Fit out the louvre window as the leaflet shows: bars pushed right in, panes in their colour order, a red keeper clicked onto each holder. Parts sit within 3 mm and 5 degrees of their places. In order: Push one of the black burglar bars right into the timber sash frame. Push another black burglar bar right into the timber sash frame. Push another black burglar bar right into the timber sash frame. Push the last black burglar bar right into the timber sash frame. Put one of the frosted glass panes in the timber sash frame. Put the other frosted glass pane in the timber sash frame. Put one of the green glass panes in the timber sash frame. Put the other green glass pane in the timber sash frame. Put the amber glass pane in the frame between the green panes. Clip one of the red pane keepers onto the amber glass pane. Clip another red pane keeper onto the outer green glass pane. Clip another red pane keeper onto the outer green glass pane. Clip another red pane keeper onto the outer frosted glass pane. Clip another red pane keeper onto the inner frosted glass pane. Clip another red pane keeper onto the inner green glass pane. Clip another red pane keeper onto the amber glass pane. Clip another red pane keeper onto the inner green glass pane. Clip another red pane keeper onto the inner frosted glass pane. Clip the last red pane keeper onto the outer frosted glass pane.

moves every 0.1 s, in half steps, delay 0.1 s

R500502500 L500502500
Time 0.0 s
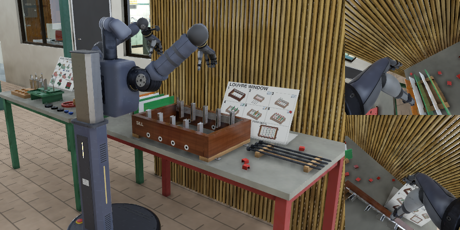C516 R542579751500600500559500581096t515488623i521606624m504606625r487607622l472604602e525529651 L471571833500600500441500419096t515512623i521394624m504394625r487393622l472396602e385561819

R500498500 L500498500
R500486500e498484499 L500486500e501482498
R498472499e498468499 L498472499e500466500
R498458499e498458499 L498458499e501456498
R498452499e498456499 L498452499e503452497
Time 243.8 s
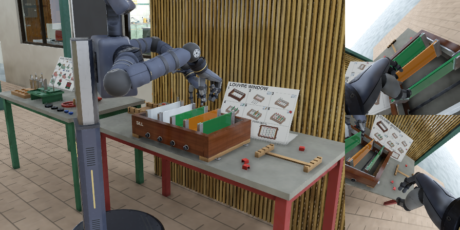C516 R533588603500600500581500559020t516529624i524564626m506565625r490540566l479539559e450560545 L528620715502600498434503576036t515488624i515419626m507456574r490460566l479461560e471552797

L466500599501514503500t500497500i500504500m500500499l500500499
Re503500499 L465500600501514503500i500503500m499500500l501500500e418498544
L465500600502514501500t500498500e415502540
Re504504500 L467498601502514501500t500496499i500506499m500500499l500499500e420508536
L467500601502514501500t500497500i500501500m501500500e425508525
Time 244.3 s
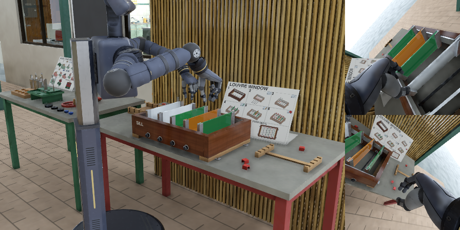C516 R533588602500600500581500559020t516529624i524564626m506565625r490540566l479539559e450560544 L519619742501600498445502583025t515481624i515426626m506457574r490460566l479461560e448553810

L466502599502514501500t500497500i500504500e429508520
L466500599502514501500t500500501i500498500m500500501e433504516
L465500600502514501500l500501500e442502511
L467500601502514501500t500501500
L465502600501514503500
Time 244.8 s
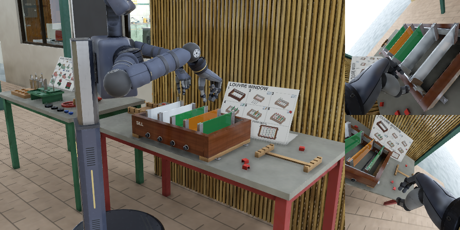C516 R533588603500600500581500559020t516529624i524564626m506565625r490540566l479539559e451561545 L509618769501600499455502590022t515479625i515427625m507457574r490460566l478461559e428555815

L466504599501514503500
L467512599502514501500
L468522598502514501500
L470542590502512501500e493502501
L472560580502510501500
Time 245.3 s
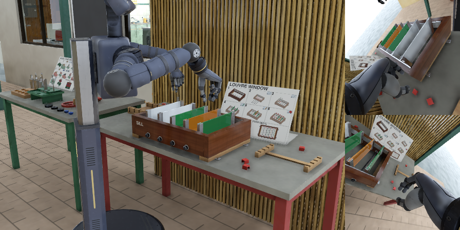C516 R533588602500600500581500559020t516529624i524564626m506565625r490540566l479539559e451561545 L500621796500600499467501594022t515479624i515427625m506457574r490460566l478461559e419557816

L480578563502508501500
L485592546502506501500
L492602527502504501500
L496604514
L498590504e529526494
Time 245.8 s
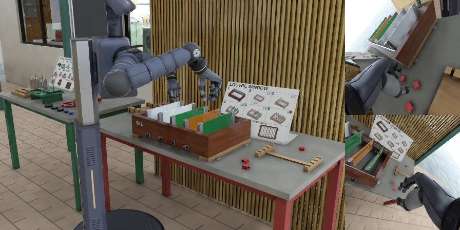C516 R533588603500600500581500559020t516529624i524564626m506565625r490540566l479539559e451561545 L495644809500600500473500596022t515479624i515427625m506457574r490460566l478461559e423563815

L499570502
L500538500
L498514499
hold
hold
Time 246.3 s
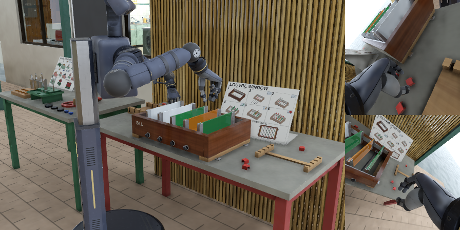C516 R533588603500600500581500559020t516529624i524564626m506565625r490540566l479539559e451561545 L495657810500600500473500596022t515479624i515427625m506457574r490460566l478461559e429569814

hold
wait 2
L502520501500502500500
L504536500
L504540500
L502532501
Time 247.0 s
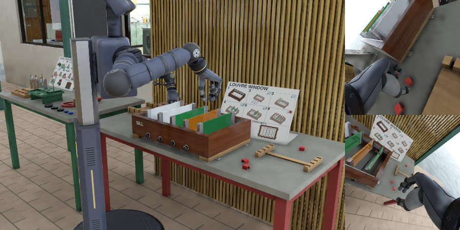C516 R533588602500600500581500559020t516529624i524564626m506565625r490540566l479539559e451561545 L495660809500600500474500596022t515479624i515427625m506457574r490460566l478461559e431571813

L500528500
L499526502
L498518499
hold
L500502500
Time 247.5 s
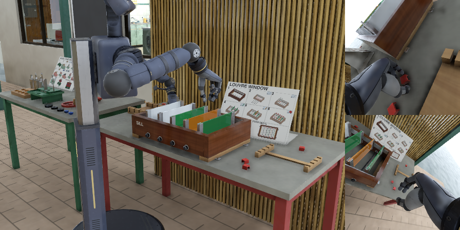C516 R533588602500600500581500559020t516529624i524564626m506565625r490540566l479539559e451561545 L496667810500600500474500596022t515479624i515427625m506457574r490460566l478461559e433575812

Lt500495500i500503500
Li500504500
Lt500495500
Lt500496500i500504500
Lt500496500i500504500
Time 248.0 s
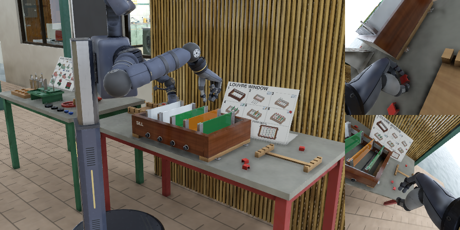C516 R533588602500600500581500559020t516529624i524564626m506565625r490540566l479539559e451561545 L496667810500600500474500596016t515475624i515430625m506457574r490460566l478461559e433575812

Lt500496500i500504500
Lt500496500i500504500
Lt500496500i500504500
Lt500499500i500501500
Lt501487496i502513496m500500498r500500499l501499499
Lt502474490i504526490m500500497r500500497l501500497
